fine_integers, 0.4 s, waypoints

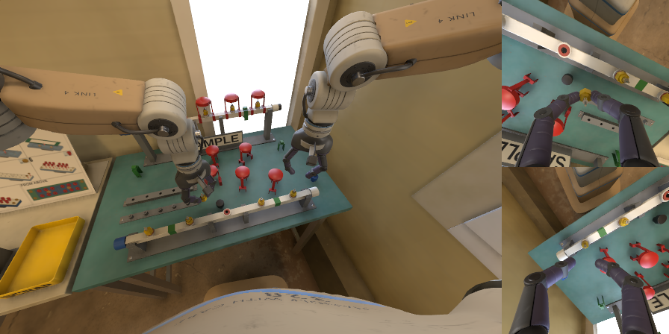R 379 -201 212, -1 1 -100, 44 90 0, 30, tips 0 -23 146, 0 23 146. L 387 94 137, 1 1 -100, -56 83 0, 12, tips 0 15 146, 0 -14 146. Base. Camera 97 -12 587, 65 -10 -75, -15 -99 0
37942,-20061,21154,-7008,-30545,-57,2956,0,-2339,14630,0,2277,14615,38696,9418,13705,-9175,29954,56,1245,0,1494,14589,0,-1411,14606,0,0,0

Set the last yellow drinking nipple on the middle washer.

37911,-20154,21185,-7008,-30555,-69,2963,0,-2336,14635,0,2289,14609,34888,2947,14844,-16390,26828,-53,15,0,245,14079,0,511,13736,-1,-2,-2
